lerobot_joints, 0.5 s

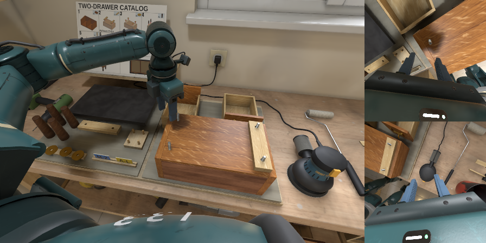R joints 105 49 -89 88 103 -85 -11, 533 -225 311, 18 24 -95, 79 -61 -1, 44. L joints 83 56 -78 111 89 -97 26, 430 247 199, 0 0 -100, -46 -89 0, 51. Torso joints 493. Base. Head 26 45. Camera 102 36 543, 63 31 -71, 44 -90 0
{"right_j1.pos": 104.8, "right_j2.pos": 49.1, "right_j3.pos": -89.2, "right_j4.pos": 88.4, "right_j5.pos": 103.3, "right_j6.pos": -85.2, "right_j7.pos": -11.5, "right_grip.pos": 40, "left_j1.pos": 83.1, "left_j2.pos": 56.4, "left_j3.pos": -77.9, "left_j4.pos": 110.7, "left_j5.pos": 88.6, "left_j6.pos": -97.0, "left_j7.pos": 26.3, "left_grip.pos": 46, "t1.pos": 492.5, "forward.pos": 0.0, "left.pos": 0.0, "turn_left.pos": 0.0, "pan.pos": 26.1, "tilt.pos": 45.1}

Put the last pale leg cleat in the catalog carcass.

{"right_j1.pos": 105.0, "right_j2.pos": 48.9, "right_j3.pos": -89.1, "right_j4.pos": 88.1, "right_j5.pos": 103.5, "right_j6.pos": -85.6, "right_j7.pos": -11.5, "right_grip.pos": 40, "left_j1.pos": 81.6, "left_j2.pos": 74.9, "left_j3.pos": -80.3, "left_j4.pos": 109.0, "left_j5.pos": 88.5, "left_j6.pos": -92.5, "left_j7.pos": -14.0, "left_grip.pos": 46, "t1.pos": 489.7, "forward.pos": -0.1, "left.pos": 0.2, "turn_left.pos": 0.0, "pan.pos": 26.1, "tilt.pos": 45.1}
